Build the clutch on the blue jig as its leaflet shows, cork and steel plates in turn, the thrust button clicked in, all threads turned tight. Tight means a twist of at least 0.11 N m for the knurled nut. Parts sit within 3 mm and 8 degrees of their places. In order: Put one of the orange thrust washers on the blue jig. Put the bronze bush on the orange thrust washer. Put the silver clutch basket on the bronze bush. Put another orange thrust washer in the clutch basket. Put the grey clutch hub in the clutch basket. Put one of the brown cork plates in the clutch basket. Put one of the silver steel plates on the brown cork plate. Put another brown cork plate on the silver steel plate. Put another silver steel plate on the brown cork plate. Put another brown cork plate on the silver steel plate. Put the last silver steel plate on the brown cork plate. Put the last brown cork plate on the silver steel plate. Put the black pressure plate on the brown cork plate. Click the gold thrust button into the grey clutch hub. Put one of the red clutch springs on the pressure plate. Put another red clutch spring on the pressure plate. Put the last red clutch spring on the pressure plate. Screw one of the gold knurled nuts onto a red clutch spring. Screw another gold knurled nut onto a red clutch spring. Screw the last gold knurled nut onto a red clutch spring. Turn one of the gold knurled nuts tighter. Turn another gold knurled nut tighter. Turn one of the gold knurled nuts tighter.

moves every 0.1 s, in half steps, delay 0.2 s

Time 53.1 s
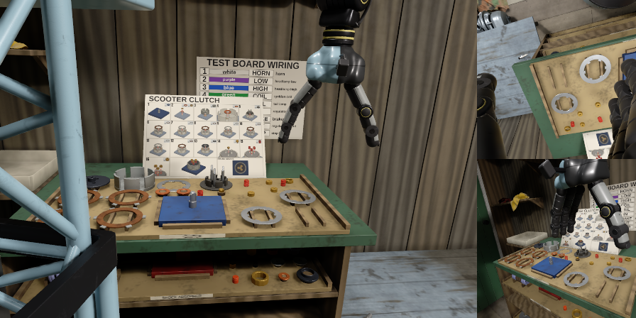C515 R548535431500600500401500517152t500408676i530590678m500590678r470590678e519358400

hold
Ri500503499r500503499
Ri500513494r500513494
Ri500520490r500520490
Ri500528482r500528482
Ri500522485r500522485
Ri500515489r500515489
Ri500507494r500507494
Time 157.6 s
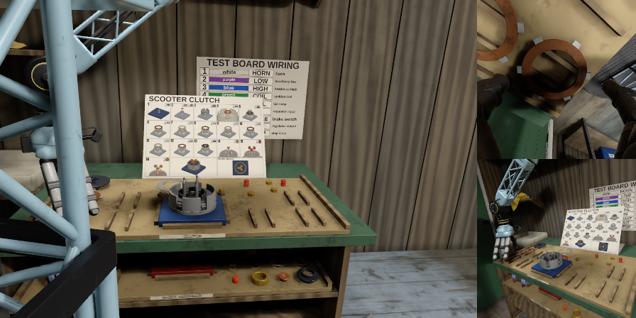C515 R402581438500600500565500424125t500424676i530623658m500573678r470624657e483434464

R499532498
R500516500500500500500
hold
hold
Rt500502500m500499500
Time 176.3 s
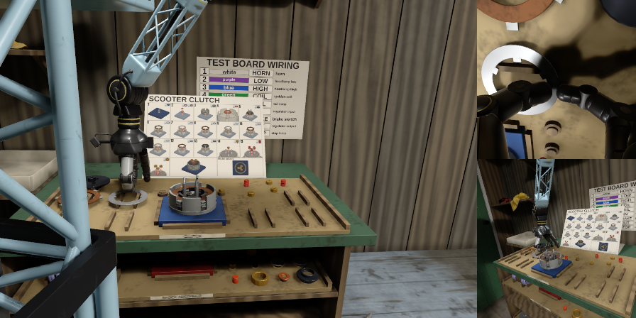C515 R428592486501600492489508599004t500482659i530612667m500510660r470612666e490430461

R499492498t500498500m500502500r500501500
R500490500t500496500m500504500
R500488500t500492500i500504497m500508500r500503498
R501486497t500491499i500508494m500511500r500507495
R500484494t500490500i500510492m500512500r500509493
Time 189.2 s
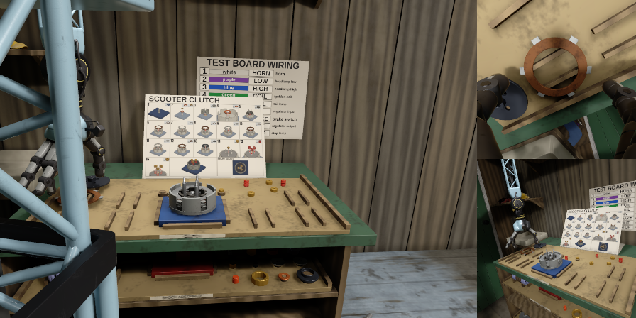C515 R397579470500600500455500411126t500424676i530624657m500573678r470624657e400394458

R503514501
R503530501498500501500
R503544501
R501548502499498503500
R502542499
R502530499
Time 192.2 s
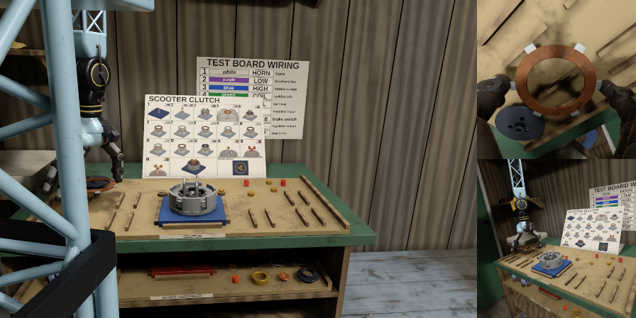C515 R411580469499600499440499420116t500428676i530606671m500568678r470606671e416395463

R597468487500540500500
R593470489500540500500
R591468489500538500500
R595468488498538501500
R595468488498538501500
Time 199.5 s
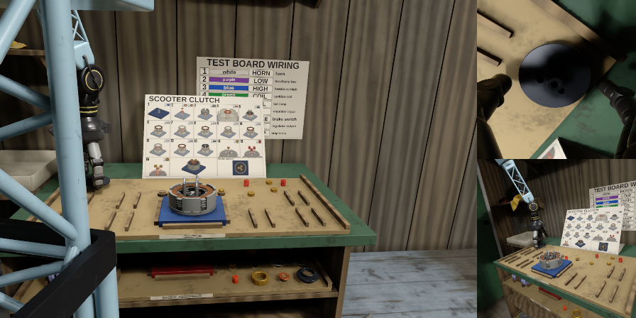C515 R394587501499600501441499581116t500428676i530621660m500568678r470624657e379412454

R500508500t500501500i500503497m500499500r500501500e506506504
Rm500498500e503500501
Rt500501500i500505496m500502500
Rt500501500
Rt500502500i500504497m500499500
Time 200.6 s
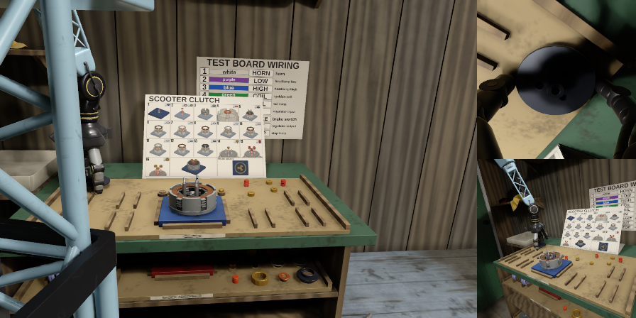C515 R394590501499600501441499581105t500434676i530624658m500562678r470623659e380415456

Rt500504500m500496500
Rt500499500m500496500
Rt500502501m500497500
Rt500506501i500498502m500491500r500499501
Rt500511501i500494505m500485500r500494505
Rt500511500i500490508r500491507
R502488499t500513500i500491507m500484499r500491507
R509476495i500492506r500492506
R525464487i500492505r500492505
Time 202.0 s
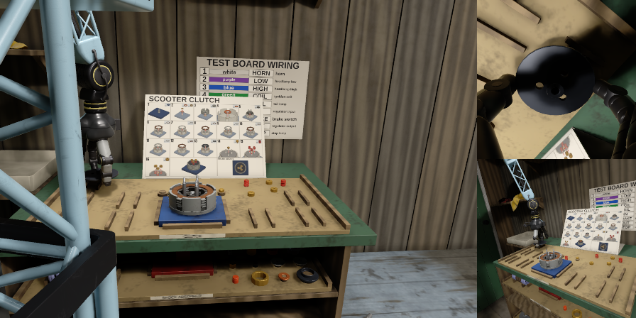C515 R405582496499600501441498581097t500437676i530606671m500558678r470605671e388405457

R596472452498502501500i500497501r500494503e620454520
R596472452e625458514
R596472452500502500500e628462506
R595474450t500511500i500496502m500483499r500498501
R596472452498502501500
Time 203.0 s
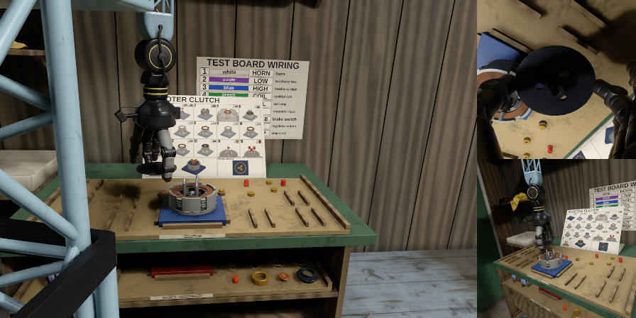C515 R452568471499600502444498583097t500437676i530596676m500558678r470595677e452384459

R581486459
R565494468500502500500
R543508477500502500500
R525514486
R509514495
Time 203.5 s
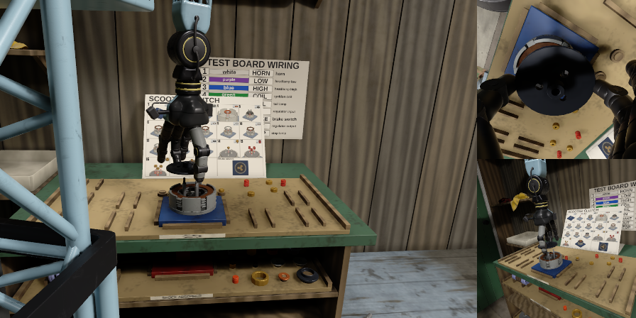C515 R472564460499600502445498583097t500437676i530596676m500558678r470595677e477379451

R502506499
R502502499
hold
hold
hold
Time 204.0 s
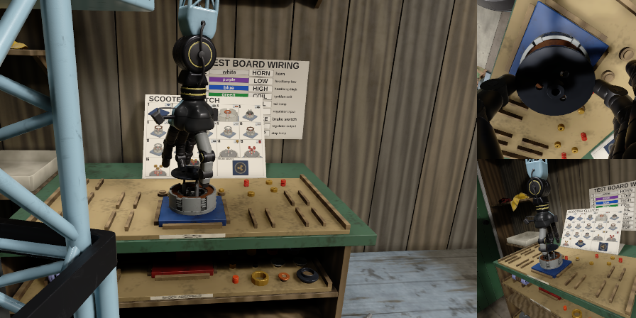C515 R474567459499600501445498584097t500437676i530596676m500558678r470595677e482382450

R500500500500502500500
R501504502502504499500e523508494
R501510502503504501500e532512494
R502512499e526514496
R502512499e515514499
R500510500e511512501
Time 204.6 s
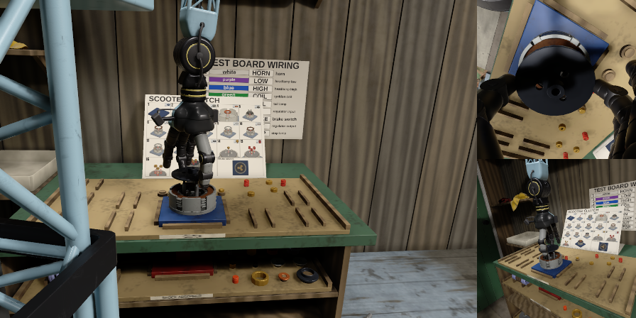C515 R474568459499600502447497585097t500437676i530596676m500558678r470595677e485383450

R500510500e508512504
R500510500e508512504
R498510501e507512502
R498510501e507512502
R500510500e507512502
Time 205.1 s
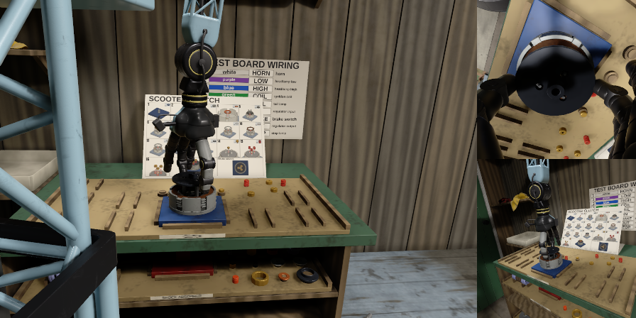C515 R475570459498600503447497585097t500437676i530596676m500558678r470595677e487386450

R500510500e509512501
R500512500
R500510500
R501508497
hold
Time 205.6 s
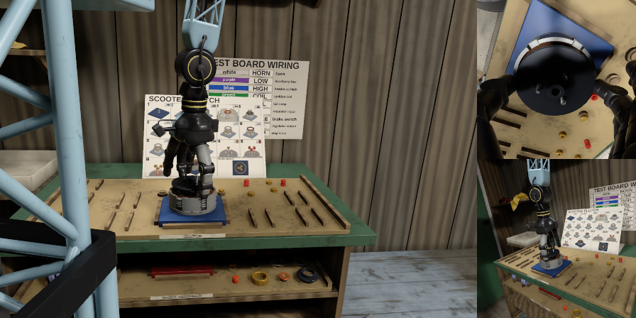C515 R474574460498600503447497585097t500437676i530596676m500558678r470595677e489389451

hold
hold
Rt500508501i500499500m500487500
R500498500t500503500m500496500
R500496500t500499500i500501500m500501500
R500494500i500501500
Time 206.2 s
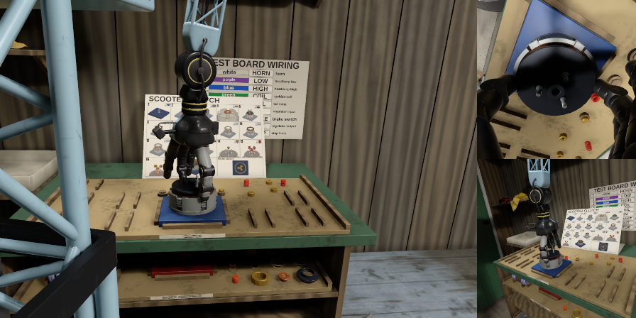C515 R475575459498600503447497585097t500437676i530595676m500558678r470595677e490391451

R500486500t500499500
R500478500t500499500m500501500
R500472500t500496500i500507497m500503500r500507497
R500470500t500493500i500516491m500507500r500517491
R500472500t500492500i500521487m500508500r500521487
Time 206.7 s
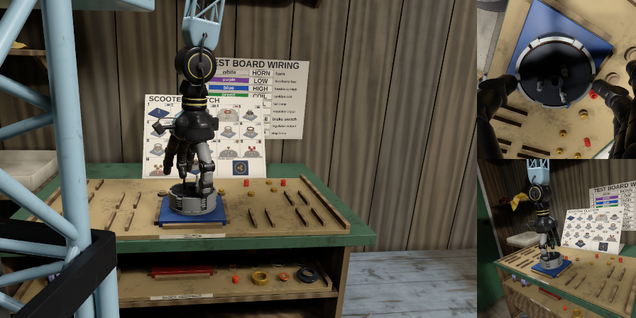C515 R475572459498600503447497585101t500436676i530596676m500560678r470595677e489388450

R498476501i500517488r500518487
Ri500513489r500514489
R500496500i500508493r500509492
Rt500501500i500506495r500506495
Rt500502500
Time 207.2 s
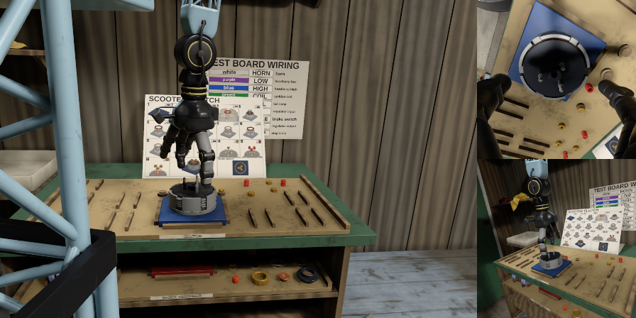C515 R474566459498600503447497585117t500427676i530619661m500568678r470620661e485381449

Rt500503500i500502499m500499500
R501500504t500506500m500495500
R505502509t500509500m500492500
R507504515t500511500m500490500
R508506518t500509500m500489500
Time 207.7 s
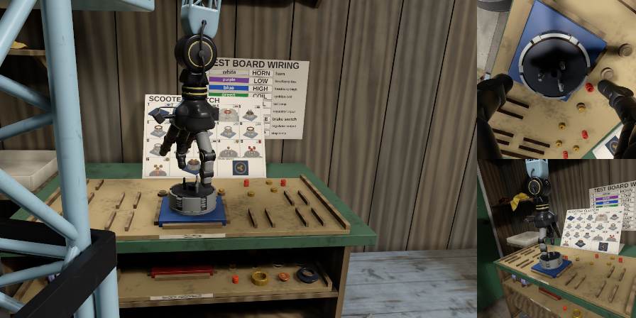C515 R475566460498600503447497585111t500431676i530624658m500565678r470624657e485381449

R509508522t500507500m500488500
R511508526499500498500t500506500m500488499
R513510527t500506500m500488494
R512510532t500507500m500489489
R518512534t500508500m500489485
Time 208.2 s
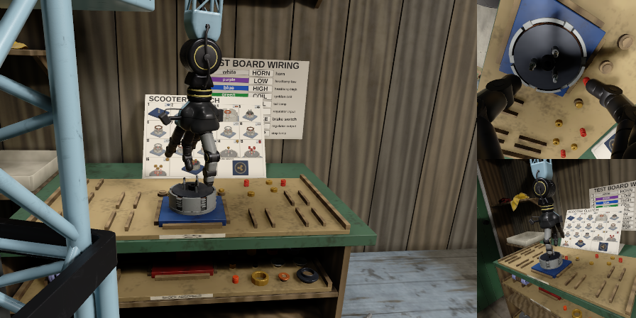C515 R477568465499600502447497585083t500442676i530623659m500548678r470624657e480383451

R519512540t500509496m500490487
R520514542497500499500t500510491m500490492
R519514544t500511487m500490497
R519514544t500511485m500494500e453526524
R521514544t500511489m500495500e463526521
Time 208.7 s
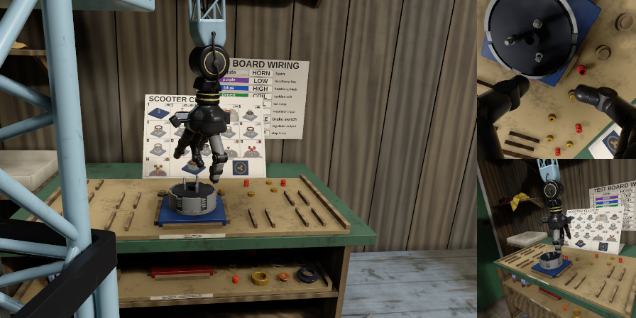C515 R482571475499600501447499585053t500455671i530623659m500531660r470624657e472387457

R522514541t500508494m500497500e468528519
R519514540499502498500t500506498e474528517
R516514537t500505500
R514514531t500505501m500499500
R513514527t500503501
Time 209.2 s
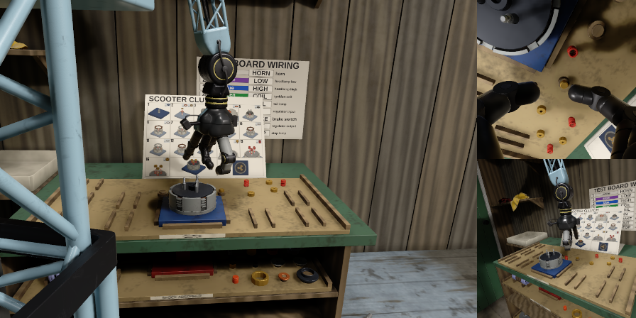C515 R487575485499600500448500585032t500469657i530623659m500524660r470624657e462394462

R512512523t500503500i500501499m500496499r500498502
R509512520t500501500i500502498m500499500r500501500
R508510516499500498500m500499500
R505512509t500502500i500503497m500502500
R501510504
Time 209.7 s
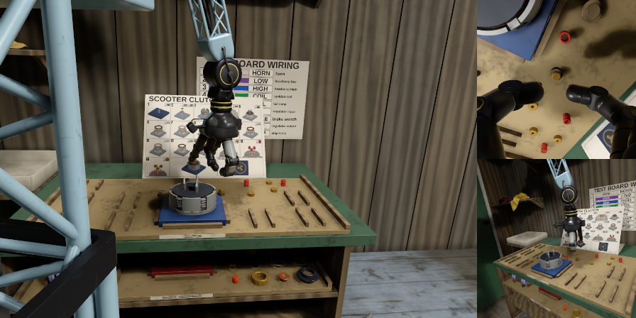C515 R490578492500600500448500585026t500473658i530622659m500522660r470625657e460400465

R501506502
R501502502i500504496
hold
hold
hold
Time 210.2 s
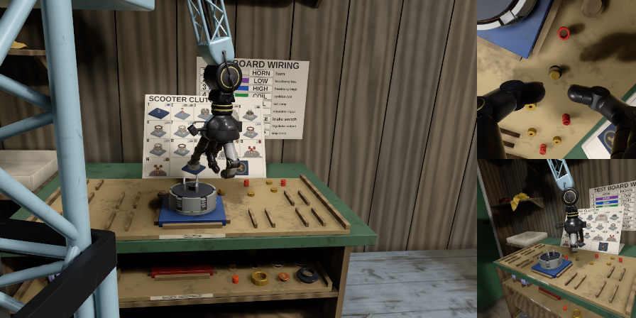C515 R491580493500600500448500585026t500474658i530622659m500524660r470624658e458403466

R502514499
R502530499
R501546497
R501548497501500502500
R501540497
R502530499e508526504
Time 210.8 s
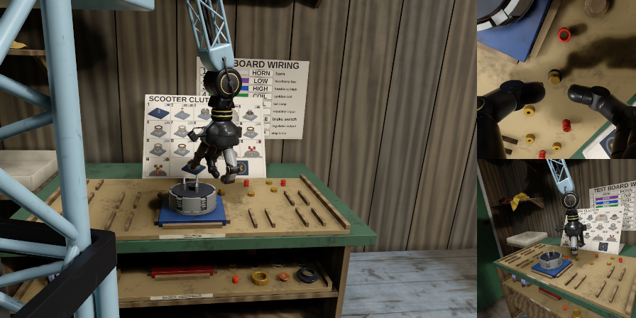C515 R491585493500600500447501585026t500474658i530622659m500524660r470624658e460407467

R498516501e499514503
hold
hold
hold
Rt500502500i500503497m500499500r500501499
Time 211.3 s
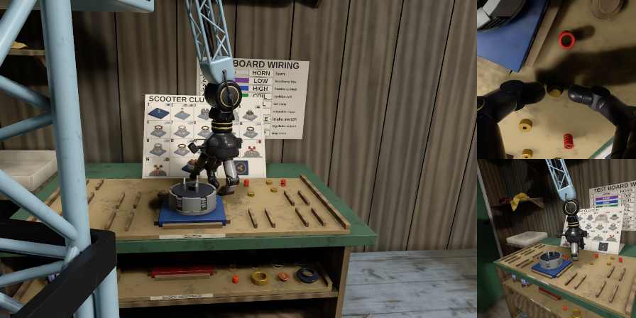C515 R491592493500600500448500585026t500474658i530622659m500524660r470624658e462413468

R500500500t500505500m500495500
hold
Rt500504500i500503497m500495500
Rt500503500m500495500
Rt500503500m500495500
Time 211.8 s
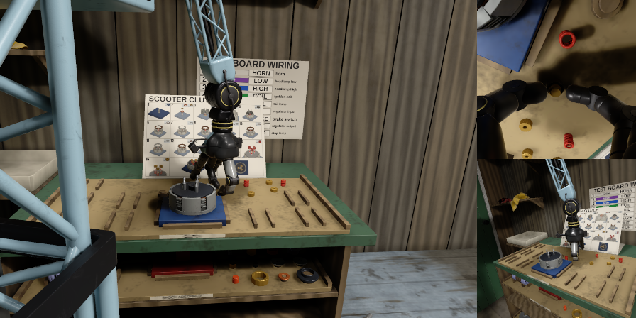C515 R491592492500600500448500585019t500478658i530621660m500520660r470623658e463413468

Rt500503500m500495500
Rt500504499m500495500
Rt500504499m500495500
Rt500501500m500499500
Rt500502498i500503497m500495497r500500499
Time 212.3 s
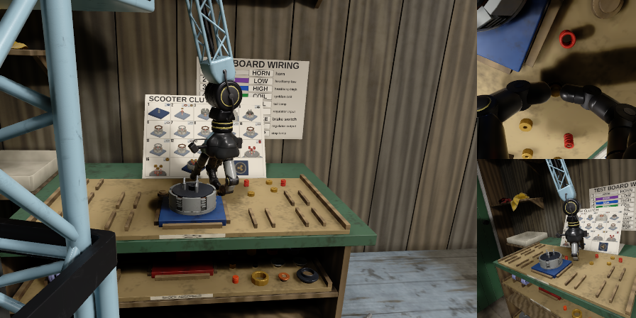C515 R491592492500600500448500585009t500482658i530621661m500514660r470623659e463413468

Rt500506496i500499501m500490494r500497503
R500498500t500508494i500495504m500486491r500493506
R500488500i500493506m500486492r500492506
R499474498t500510495i500492506m500485492r500492506
R494456489500504500500i500493505r500493505
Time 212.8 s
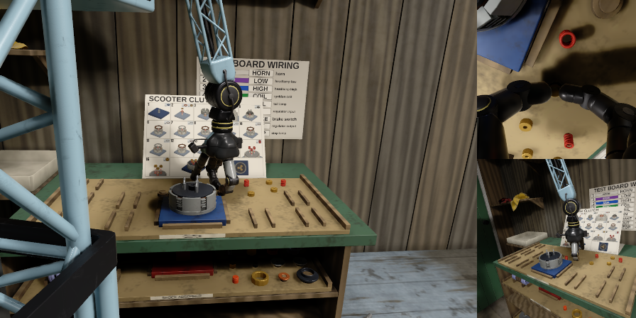C515 R491592492500600500448500585008t500482658i530619662m500513660r470619662e462413468

R489444478500508500500i500495503r500493505
R479436461500518500500
R471434442500528500500
R463438426500534500500
R461444418498536501500i500505497m500485491r500501499
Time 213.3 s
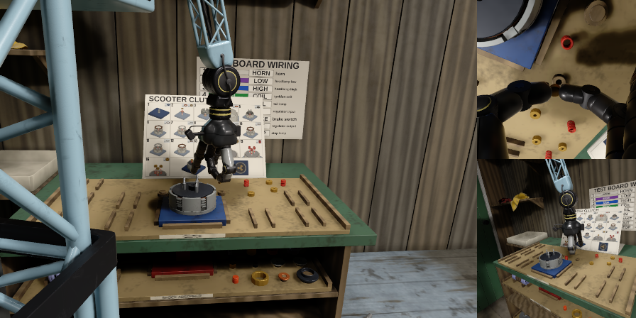C515 R489581488500600500453499588008t500482659i530604672m500513660r470608670e462401465

R459452414498536501500
R458458417498534501500r500500499
R462474422498530501500r500497502
R468492435498524501500r500495503e573488472
R481512460498514501500r500494503e566512485
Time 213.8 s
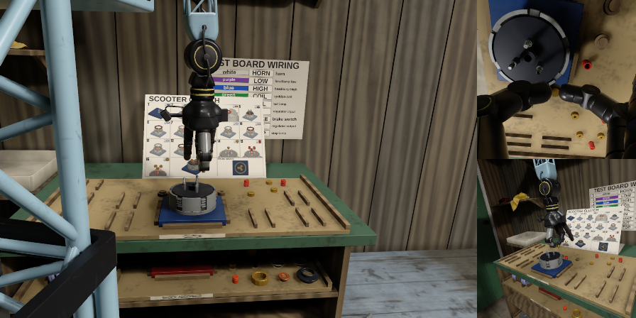C515 R478567469501600501482499598008t500482659i530607671m500513660r470607671e469383455

R492522482r500498501
R496520495r500498501
R497510499r500497501
R500502500
hold
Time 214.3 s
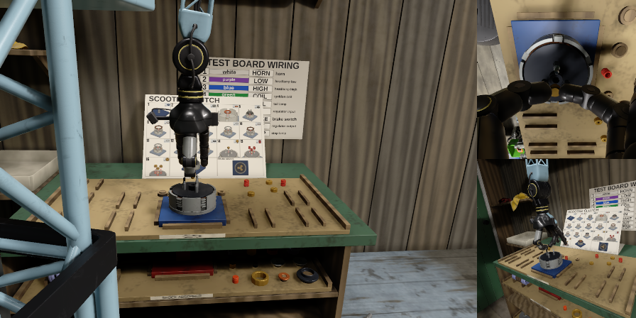C515 R473569459501600500493500600008t500482659i530608670m500513660r470602673e483384451

Rr500496501
hold
R500502500
R501506502
R501514502
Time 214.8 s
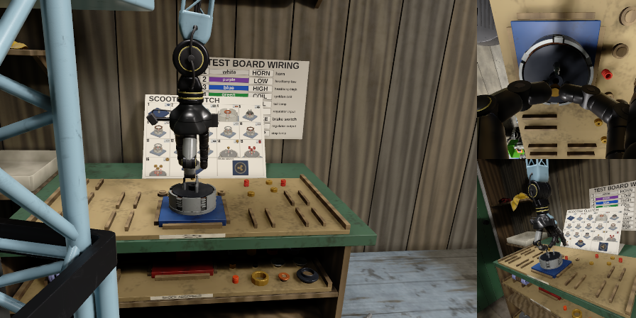C515 R473569459500600500493500600008t500482659i530608670m500513660r470595676e484384451

R501518502
R500518500
R500518500
R500518500
R500518500
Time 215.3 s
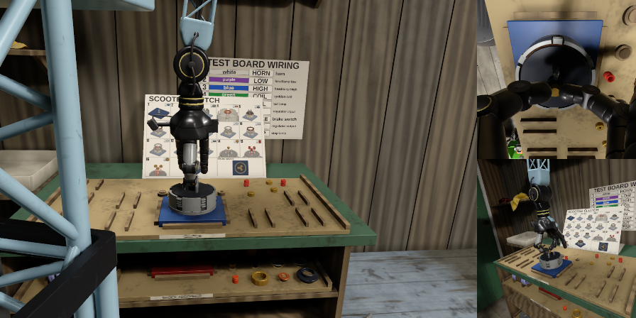C515 R474573460500600500493500600008t500482659i530608670m500513660r470594676e485388452

R500516500
hold
hold
R500508500
R500504500
R500500500
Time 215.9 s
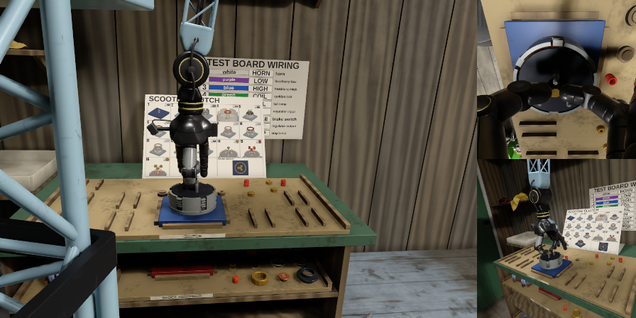C515 R473575460501600500493500600008t500482658i530608670m500514660r470594676e487391453

R500498500
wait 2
R500498500t500505497m500492496
R500496500t500500499m500499500
Rt500499500m500501500
R502494499
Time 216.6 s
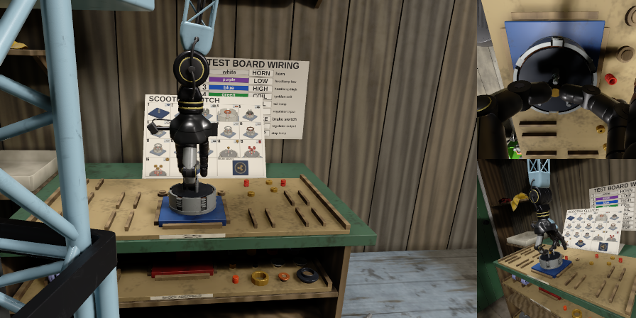C515 R473575460500600500493500600008t500482658i530608670m500513660r470594676e487390452

R502484499t500498500m500502500
R503470503i500501499m500503500r500502499
R509460516500494500500t500494500i500502499m500506500r500504498
R519458534500486500500t500492500i500507495m500509500r500516491
R536472558500472500500t500494500i500511492m500507500r500520489
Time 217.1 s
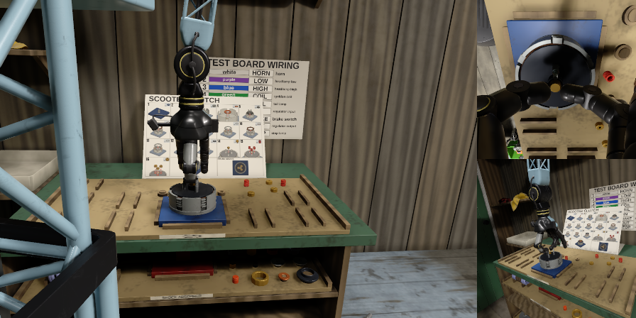C515 R474571460500600500493500600011t500481658i530608670m500515660r470595676e484387452

R550490574500460500500t500497500i500507495r500517490
R556506583500452500500i500507495r500515490
R559516584499450498500i500506495r500510492
R559522584499448498500r500507494
R558522586499448498500i500505496r500504497
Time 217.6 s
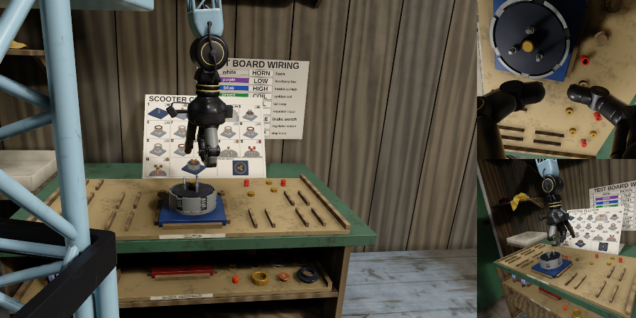C515 R484566474499600500467499594026t500474658i530617664m500523660r470617663e465383457

R559522584502450499500i500505496
R559522584502450499500i500504496
R558524580502452499500
R553524579502454499500i500503497
R546524569502458499500e525554511
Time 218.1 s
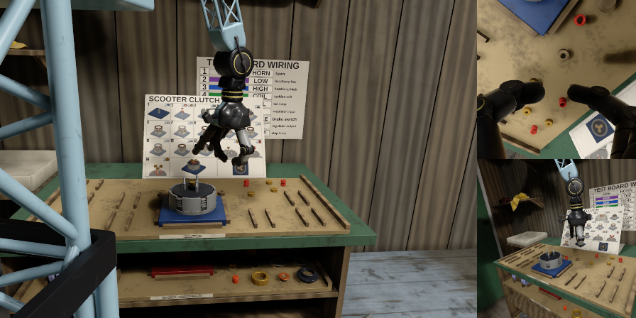C515 R499572495500600499429500570026t500474658i530623659m500523660r470625657e465397462

R540522557502466499500
R524520536502478499500
R513516521502488499500i500504496
R505512509502494499500
R504506505
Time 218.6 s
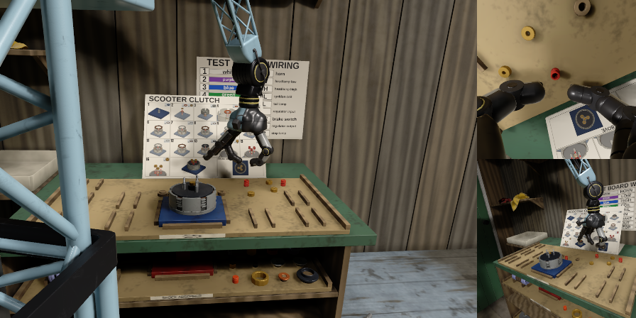C515 R510577511500600499409500543026t500474658i530622659m500523660r470625657e470410465

hold
R501502502
hold
R500500500
hold
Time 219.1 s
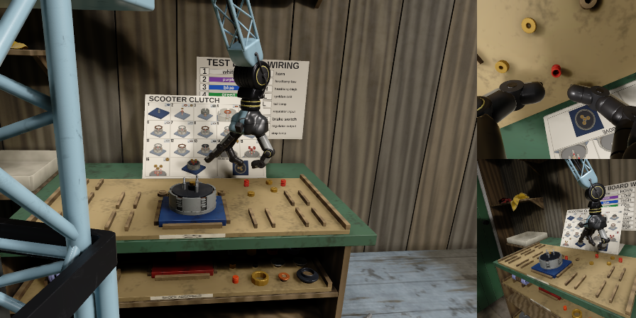C515 R511579513500600500408500540026t500474658i530622659m500523660r470625657e471412465

hold
R500514500
R500530500500498500500
R499546498
R500548500
R499542498
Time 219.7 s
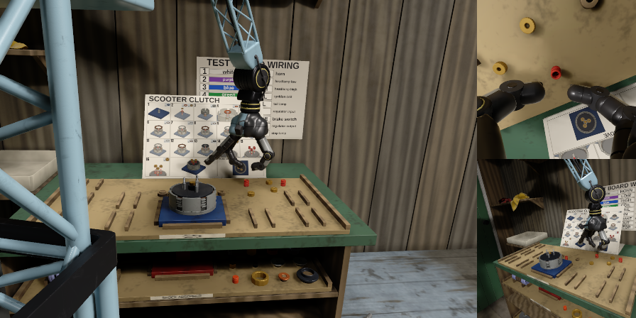C515 R511582513500600500408500540026t500474658i530622659m500523660r470625657e472414466

R500530500
R500516500
hold
hold
hold
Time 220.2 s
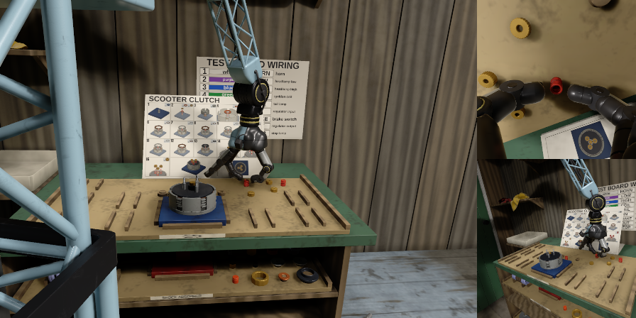C515 R511591513500600500408500539026t500474658i530622659m500523660r470625657e474422467

Rt500504500i500503498m500496500
Rt500505500m500494500
Rt500505500
Rt500504500m500494500
Rt500503500m500494500
Rt500503500m500494500
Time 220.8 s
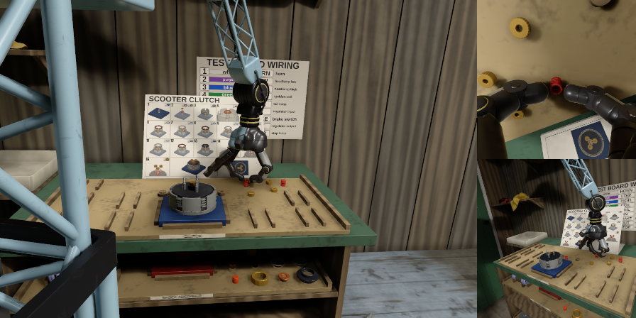C515 R511591513500600500408500539016t500478658i530624657m500518660r470625657e474422467

Rt500504499m500494499
Rt500500499m500499499
Rt500501499i500498502m500497498r500498501
Rt500502498i500493506m500495497r500494505
R499494498r500493506
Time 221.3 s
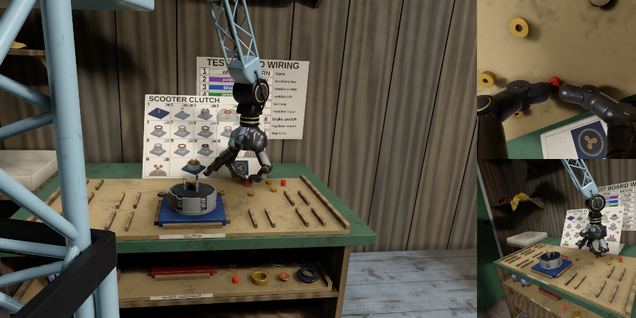C515 R511591513500600500408500539009t500481658i530625657m500513660r470624657e474422467

R497482497t500503499i500492506m500495498r500492506
R489468487i500492506r500492506
R478458471500502500500i500492506m500495498r500492506e485446494
R464456449t500503498i500492505r500492505e482434491
R454454431500502500500i500492505r500492505
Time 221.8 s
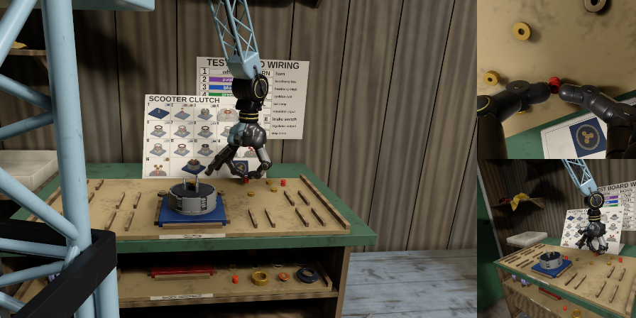C515 R510587511500600500408500539009t500481658i530614665m500513660r470614665e473418466

R447456421498504501500i500493504r500493504
R445458415498504501500i500492504r500493504
R440460412498504501500
R442460412
R440460412498504501500
